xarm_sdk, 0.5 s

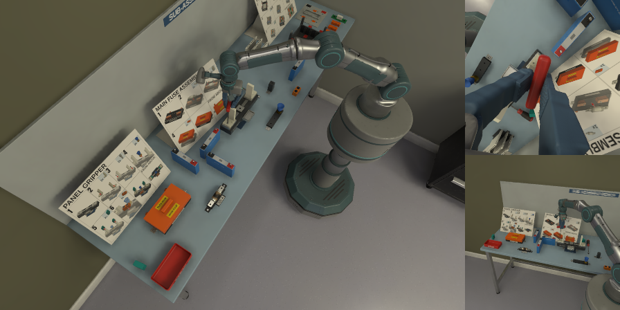R 475 588 257, -1 0 -100, 75 66 -1, 17. Base. Camera -131 1174 1334, 32 -35 -88, -66 -75 6
arm.set_servo_cartesian([475.1, 588.1, 257.0, -179.6, 0.0, 131.0])
arm.set_gripper_position(157)
base.move(0.0, 0.0, 0.0)

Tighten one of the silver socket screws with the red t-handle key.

arm.set_servo_cartesian([477.3, 585.6, 255.4, -179.2, 0.2, 110.4])
arm.set_gripper_position(0)
base.move(0.0, -0.1, 0.0)
